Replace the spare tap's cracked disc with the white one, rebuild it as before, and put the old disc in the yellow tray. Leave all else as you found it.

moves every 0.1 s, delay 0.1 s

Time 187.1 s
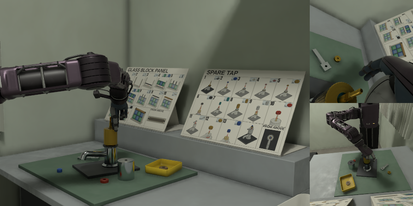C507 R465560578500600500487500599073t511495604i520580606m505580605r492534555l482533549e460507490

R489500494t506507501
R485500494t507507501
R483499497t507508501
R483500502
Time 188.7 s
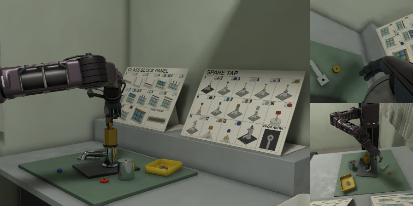C507 R459561587500600500488500599062t513506605i520580606m505580605r492534555l482533549e457508499

R512500491t496491498
R509500487t498490498e503499490
R506499485t501490498e503496488
R502499485t503490499
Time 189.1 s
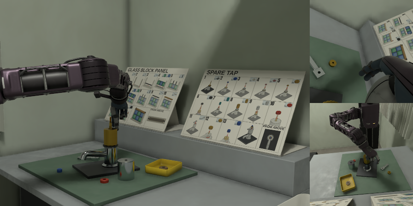C507 R465561585500600500488500599065t507503604i520580606m505580605r492534555l482533549e458509497

R498499485t505492499
R493499486t506494500
R490499488t507497500
R488500490t506500501
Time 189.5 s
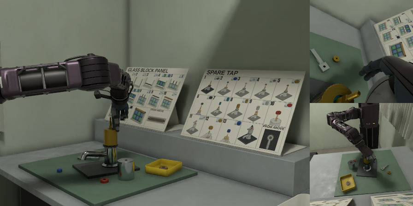C507 R465561579500600500487500599074t509494603i520580606m505580605r492534555l482533549e460508491

R486500493t505503501
R485500498t503505501
R485499501t502505501
R490499502t501506501
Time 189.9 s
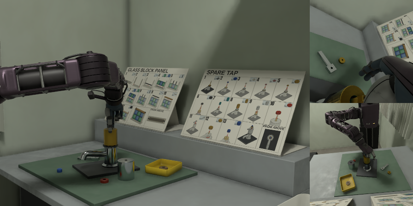C507 R460561575500600500488500599074t514494604i520580606m505580605r492534555l482533549e460507487

R495499501t501507501
Rt501507501
Rt500508501
hold
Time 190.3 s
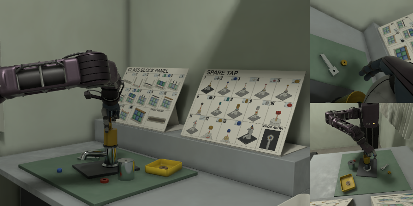C507 R458561576500600500488500599072t515495604i520580606m505580605r492534555l482533549e460506487

R498500499t499508501
R497500494
R500500489t499504501i500496500m500495500
R508501489t499500500
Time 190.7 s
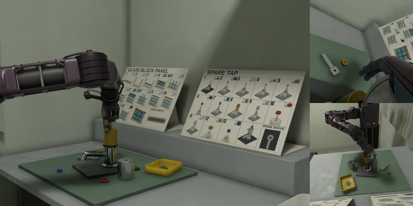C507 R457561574500600500488500599069t514499604i520580606m505580605r492534555l482533549e460506486

R513502491m500495500
R509502496t499500500i500501500m500499500
R502502499t500512500i500496500m500495499r500500499
Rt500504500i500496500m500495500r500500501
